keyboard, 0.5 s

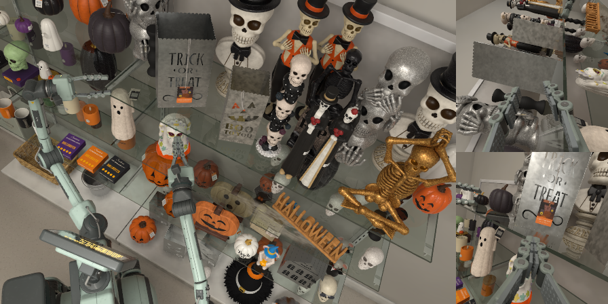R -14 1004 766, -17 -11 98, 98 -5 16, 0. L -292 952 947, 98 -10 15, 16 90 -40, 44. Camera 2412, 13 80 59, 99 -16 0

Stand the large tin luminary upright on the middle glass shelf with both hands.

R> d19 r84 w21 i4 e4 j2 L> d67 r56 w65 i15 q7 j9
